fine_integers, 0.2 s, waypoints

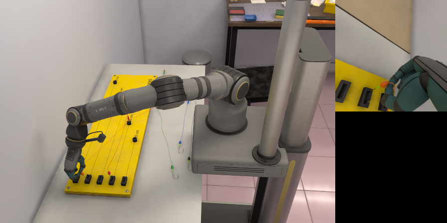R 554 210 70, -5 -18 -98, 40 90 -19, 0, tips 15 33 89, 16 42 90, 5 37 58. Base. Camera 147 923 935, 10 -77 -63, -99 -10 -4
55412,20954,7050,-6485,-30493,3007,0,1480,3258,8946,1621,4223,9048,550,3686,5839,0,0,0

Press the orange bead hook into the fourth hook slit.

55054,20695,7176,-6721,-31153,2373,31,1480,3658,9046,1640,4002,9133,544,3697,6214,19,-6,0
